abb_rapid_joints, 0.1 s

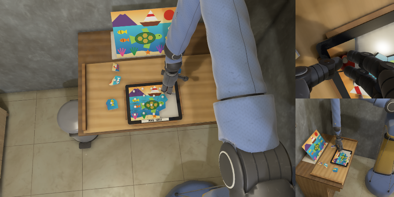R joints 4 105 -85 114 -9 -9 32, 133 -745 45, 0 1 -100, 49 87 1, 4, tips 0 -15 177, 15 13 178, -15 9 177. Torso joints 914. Base. Camera 322 -210 1348, -5 -35 -94, -99 14 0
MoveAbsJ [3.9,104.7,-84.7,114.0,-8.9,-9.1,31.9], vmax, fine, tool0;
g_MoveTo 3.8;
Set_thumb [0.0,-15.2,176.6];
Set_index [15.2,13.0,178.5];
Set_middle [-15.2,9.2,177.2];
Set_torso [914.3];
Set_base [0.0,0.0,0.0];

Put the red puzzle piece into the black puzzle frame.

MoveAbsJ [3.9,104.8,-84.7,114.1,-8.8,-9.1,32.0], vmax, fine, tool0;
g_MoveTo 11.0;
Set_thumb [0.0,-19.2,175.6];
Set_index [15.2,17.0,177.5];
Set_middle [-15.2,14.2,177.2];
Set_base [0.0,0.1,0.0];
